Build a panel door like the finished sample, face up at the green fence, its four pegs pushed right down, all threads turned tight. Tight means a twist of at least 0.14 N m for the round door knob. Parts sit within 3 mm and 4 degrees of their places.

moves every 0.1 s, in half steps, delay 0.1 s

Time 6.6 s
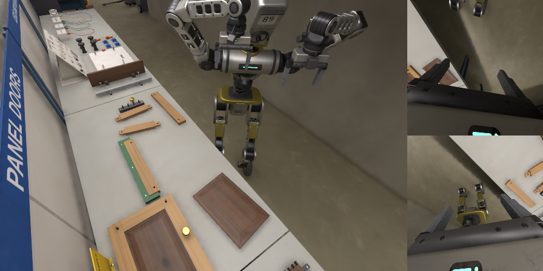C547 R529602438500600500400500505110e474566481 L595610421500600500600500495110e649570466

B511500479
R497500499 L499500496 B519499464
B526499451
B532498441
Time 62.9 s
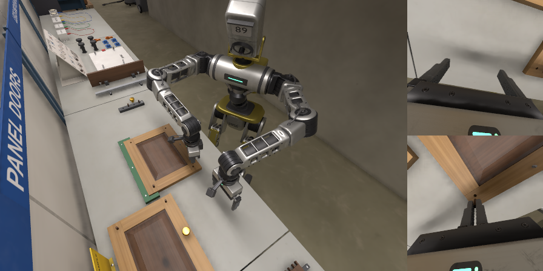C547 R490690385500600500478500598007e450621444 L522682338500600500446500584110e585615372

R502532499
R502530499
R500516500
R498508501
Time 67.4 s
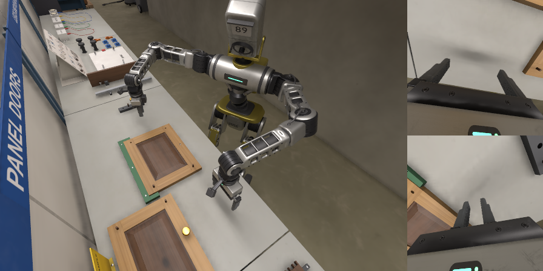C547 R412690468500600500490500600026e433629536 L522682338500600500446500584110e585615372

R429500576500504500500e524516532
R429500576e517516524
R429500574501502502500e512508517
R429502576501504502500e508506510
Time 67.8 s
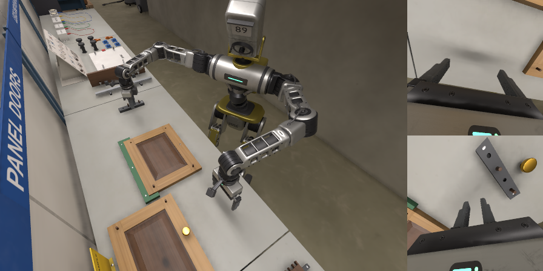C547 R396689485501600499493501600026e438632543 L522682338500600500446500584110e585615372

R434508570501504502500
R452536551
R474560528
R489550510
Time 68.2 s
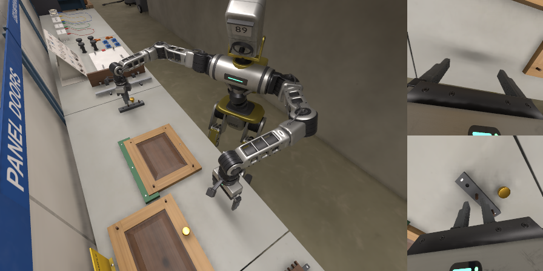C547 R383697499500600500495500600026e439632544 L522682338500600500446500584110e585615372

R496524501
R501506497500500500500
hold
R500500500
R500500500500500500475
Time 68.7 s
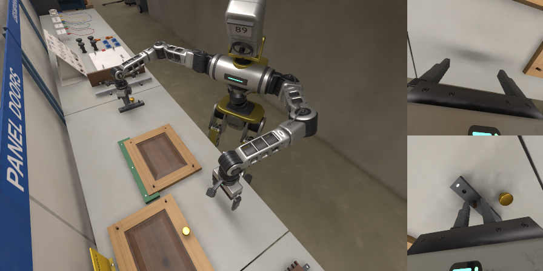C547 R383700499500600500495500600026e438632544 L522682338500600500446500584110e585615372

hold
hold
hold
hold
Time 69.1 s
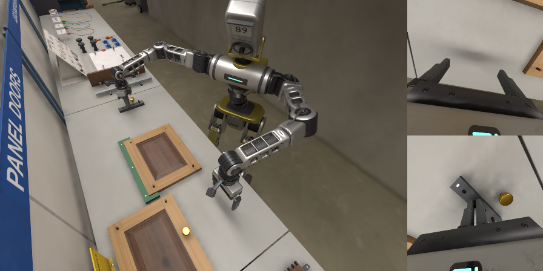C547 R383700499500600500495500600007e438632544 L522682338500600500446500584110e585615372

hold
R499464498
R501432491
R513438464
R520462431
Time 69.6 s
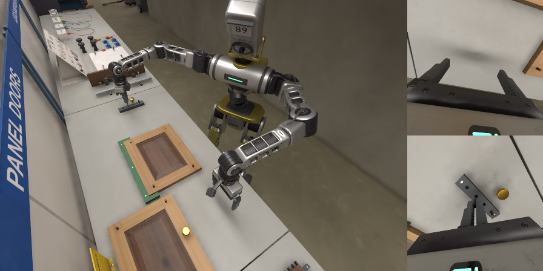C547 R383691497500600500495500600007e439632544 L522682338500600500446500584110e585615372

R525484408
R527498401
R529504401
R529506401
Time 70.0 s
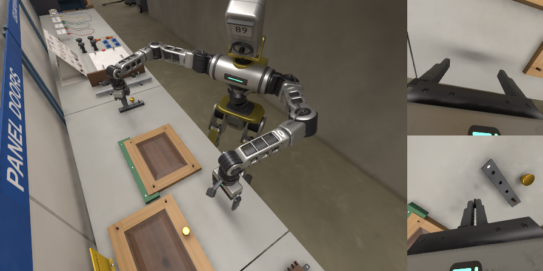C547 R389687477500600500495500600007e433629536 L522682338500600500446500584110e585615372

R530504398
R529504401e475480430
R529504401e480478424
R529504401
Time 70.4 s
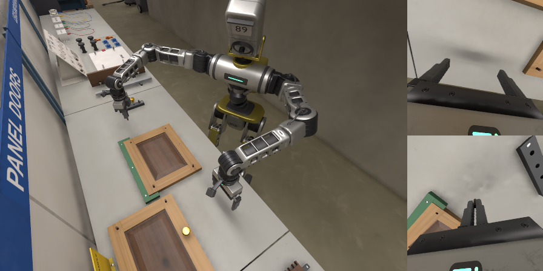C547 R396689455500600500495500600007e427625522 L522681338500600500446500584110e585615372

R526502400
R528502399
R529504401
R527504408
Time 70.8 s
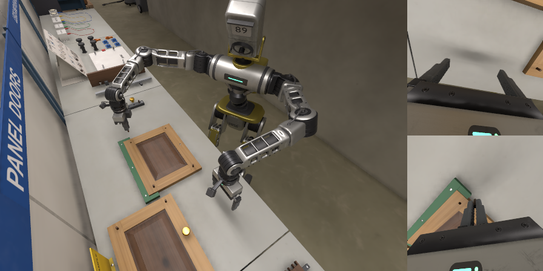C547 R402689433500600500495500600007e424622503 L522681338500600500446500584110e585615372

R518502443
hold
R498500501
hold
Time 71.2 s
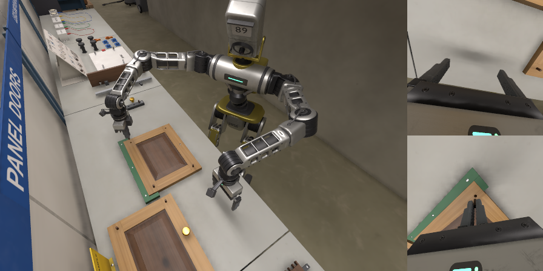C547 R405690423500600500495500600007e425622491 L522682338500600500446500584110e585615372

R500502500
R503516501
R505532502
R503528501
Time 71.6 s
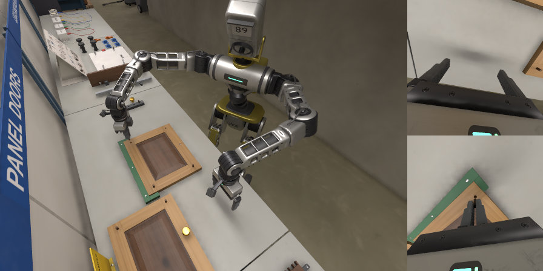C547 R405692423500600500495500600007e425623491 L522682338500600500446500584110e585615372

R500516500
R500508500
R498508501
R498508501
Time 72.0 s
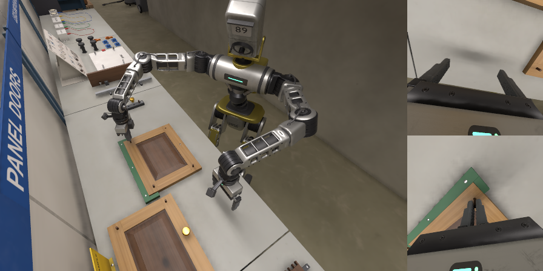C547 R406696423500600500495500600007e424624491 L522682338500600500446500584110e585615372

R500506500
R500506500
hold
hold
R500516500
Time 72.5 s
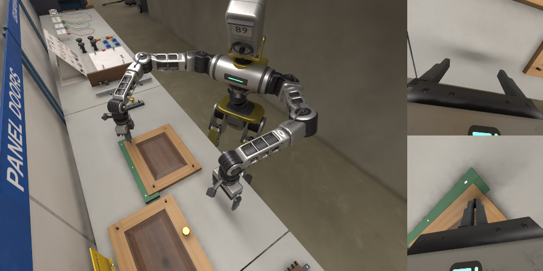C547 R405696423500600500495500600007e424625490 L522682338500600500446500584110e585615372

R500526500
R499532503
R499532503
R498524501
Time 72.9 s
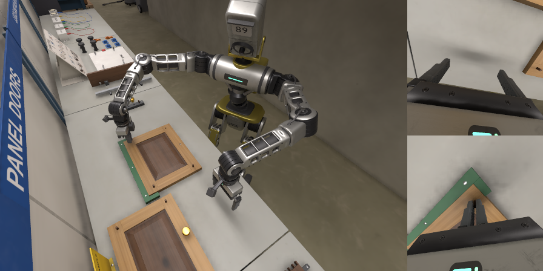C547 R405700423500600500495500600007e425626490 L522682338500600500446500584110e585615372

hold
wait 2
R499506503
R499502503500500500516
R498500501
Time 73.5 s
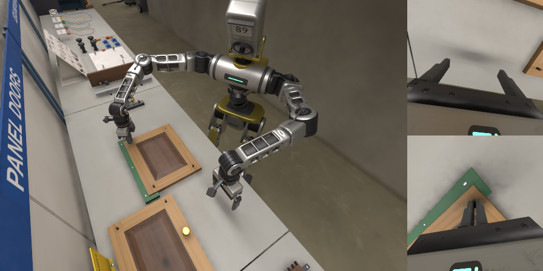C547 R405701423500600500495500600007e425626490 L522682338500600500446500584110e585615372

R500498500
hold
R501492502
R498462511e499478515
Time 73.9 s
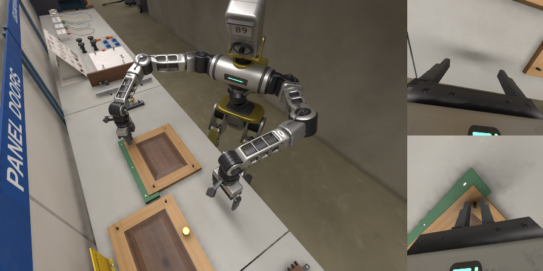C547 R405701423500600500495500600023e424626490 L522682338500600500446500584110e585615372

R497432527
R495446559
R493480589
R490498603
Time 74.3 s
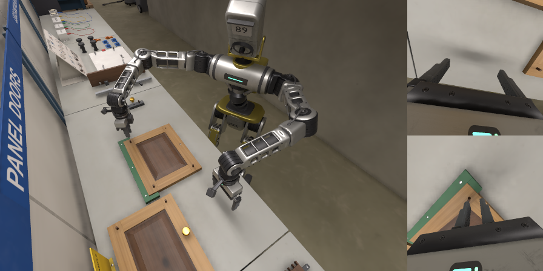C547 R405690430500600499495501600023e424622498 L522682338500600500446500584110e585615372

R490498605
R492498603
R492500603
R492500603
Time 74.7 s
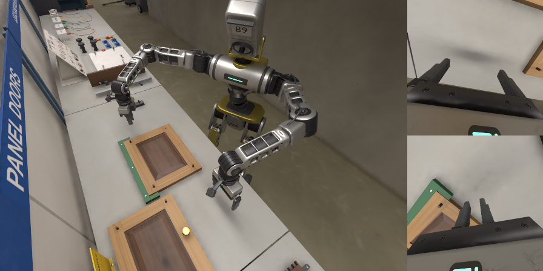C547 R403690453500600499495501600023e427625520 L522682338500600500446500584110e585615372

R492498603502500499503
R491498601
R489500601e545528569
R492500603e549530566
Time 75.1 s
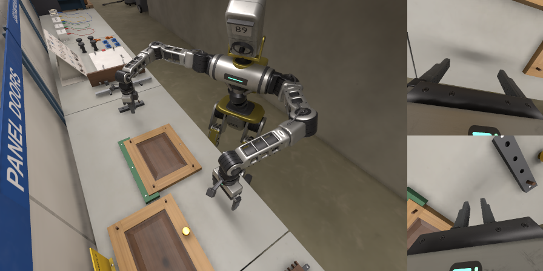C547 R401689475500600499495501600026e435630539 L522682338500600500446500584110e585615372

R492500603e550528559
R492502603e553522555
R492510596e548518545
R493536570e533512529
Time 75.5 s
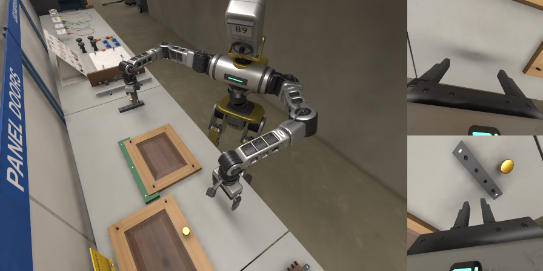C547 R399690498500600499495501600026e446636552 L522681338500600500446500584110e585615372

R496560537e518504515
R498548513e506502504
R499522504
R500506500
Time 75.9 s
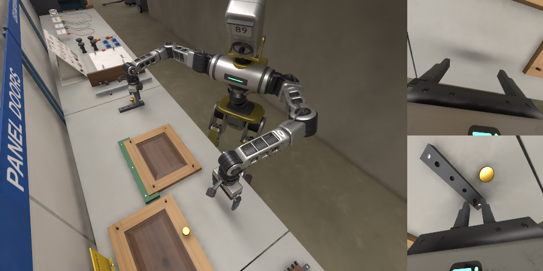C547 R398699508500600500495500600026e451638556 L522681338500600500446500584110e585615372

hold
R499500498
R499500498500500500475
hold
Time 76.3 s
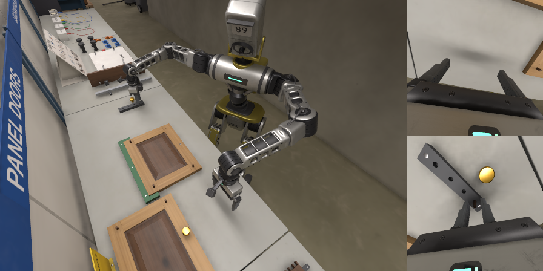C547 R398700508500600500495500600026e451638556 L522682338500600500446500584110e585615372

hold
hold
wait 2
R500464500
R504432494
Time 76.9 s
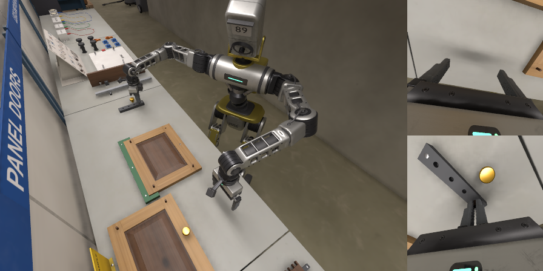C547 R398699508500600500495500600007e451638557 L522682338500600500446500584110e585615372

R524438472
R545462448e494504494
R559484433
R563498425
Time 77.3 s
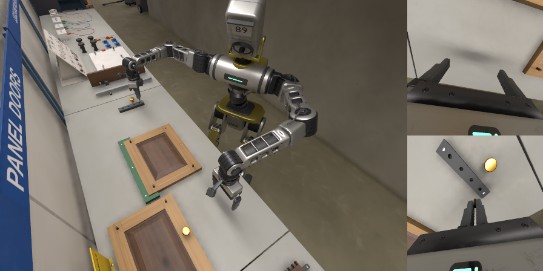C547 R403688502500600500495500600007e450637556 L522682338500600500446500584110e585615372

R566504424
R566504424e471494472
R566504424
R566504422
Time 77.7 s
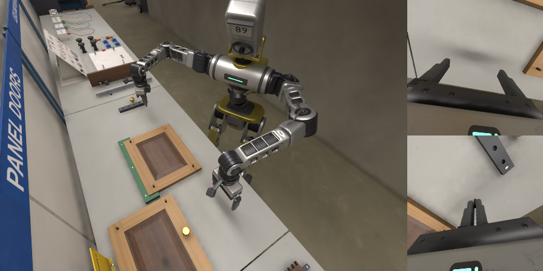C547 R417688486500600501495499600007e445635552 L522682338500600500446500584110e585615372

R566506424
R566504424
R566504424
R564504422
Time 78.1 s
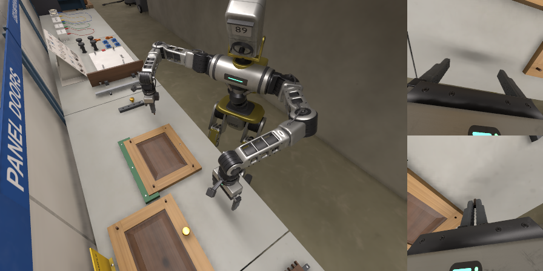C547 R432689469500600500495500600007e436631540 L522682338500600500446500584110e585615372

R564504422
R561502427e467474408
R540502456e482480443
hold
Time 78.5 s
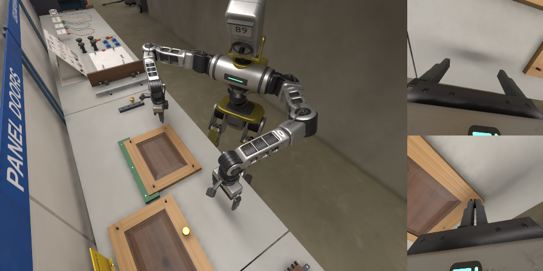C547 R446690452500600501495499600007e427625520 L522682338500600500446500584110e585615372

hold
hold
hold
hold
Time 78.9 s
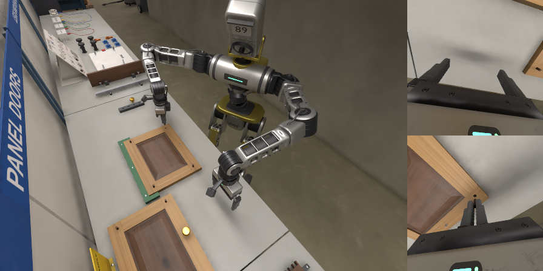C547 R448690450501600500495500600007e426624518 L522682338500600500446500584110e585615372

R500516500
R502532499
R502528499
R500516500
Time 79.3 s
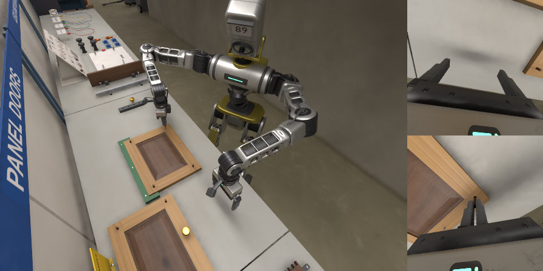C547 R448694450500600500495500600007e426625518 L522682338500600500446500584110e585615372

R498510501
R498506501
R499506498
R500508500
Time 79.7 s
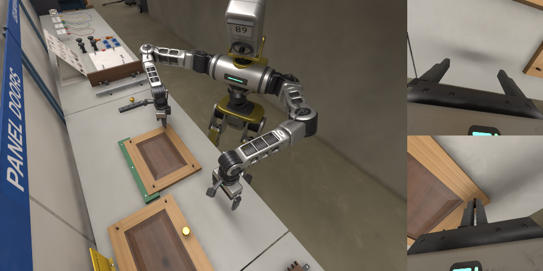C547 R448696450500600500495500600007e426626517 L522682338500600500446500584110e585615372

R500506500
hold
hold
R500514500
R500526500
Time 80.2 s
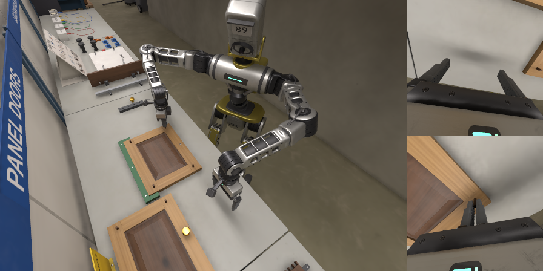C547 R448697450500600500495500600007e426626517 L522682338500600500446500584110e585615372

R500532500
R500532500
R500522500
hold
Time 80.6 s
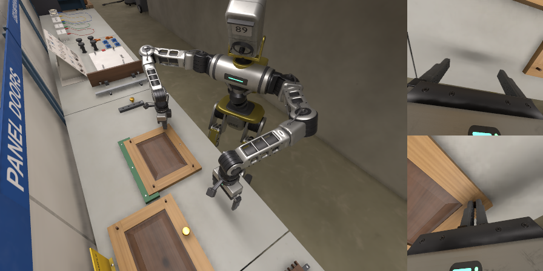C547 R448701450500600500495500600007e426626516 L522681338500600500446500584110e585615372

hold
R500506500
R500500500500500500516
hold
hold
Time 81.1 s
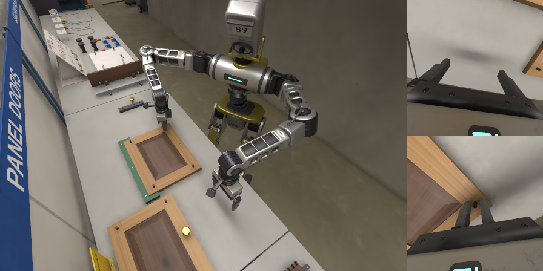C547 R448701450500600500495500600023e426627516 L522682338500600500446500584110e585615372

hold
R499492503
R493460509500502500500
R481432519500502500503
R460448542500504500500
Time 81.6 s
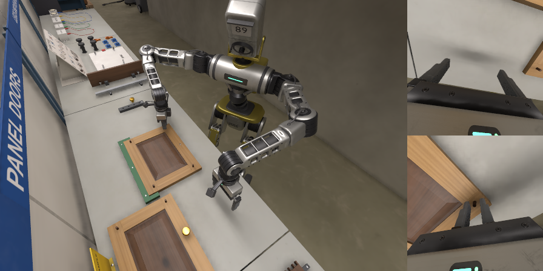C547 R447697451500600500495500600023e426626518 L522682338500600500446500584110e585615372

R439480562500508500507
R430496573500510500500
R429498574500508500503
R430500573502508499500e543524568
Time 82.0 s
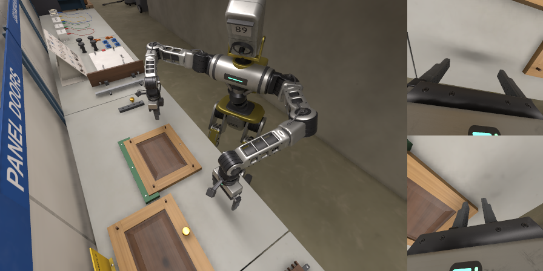C547 R436690463500600499500501600030e433629535 L522682338500600500446500584110e585615372

R430500573503508501503e541528556
R430498571501508502500
R430498571500508500503
R430500573500508500500
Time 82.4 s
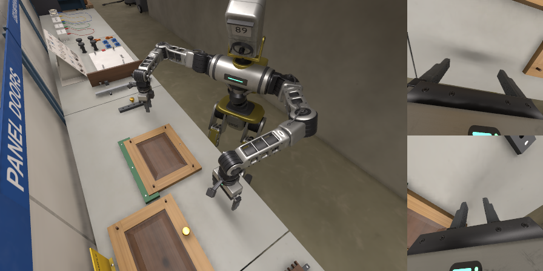C547 R418690481500600499507501600039e444635550 L522682338500600500446500584110e585615372

R429500574501508502503e526512525
R430500573503508501500e519512517
R430498571502508499503e509506507
R430498571501508502500e506500506
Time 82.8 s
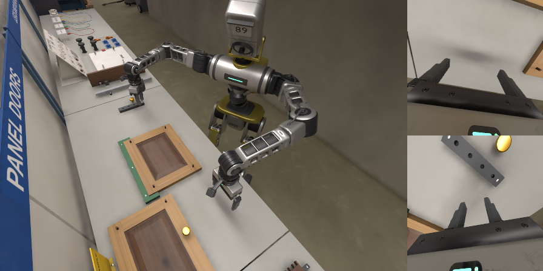C547 R404690495500600500513500599042e447637553 L522681338500600500446500584110e585615372

R430498571501508502503e500500500
R430500573501510502500e494496496
R435500568501508502500e491494493
R460500542e494498494
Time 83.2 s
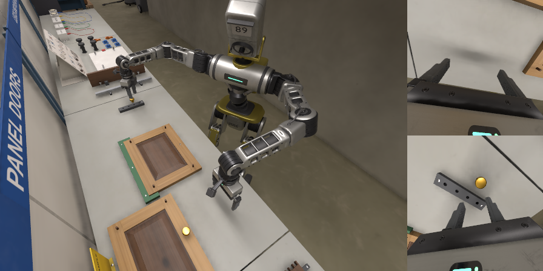C547 R389689511500600500519500598048e447636554 L522682338500600500446500584110e585615372

R485498512500502500500
hold
hold
hold
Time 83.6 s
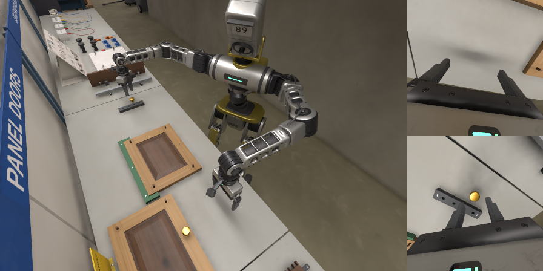C547 R384689517501600499521500598048e446636553 L522682338500600500446500584110e585615372

hold
R499526498
R497552499
R496560499
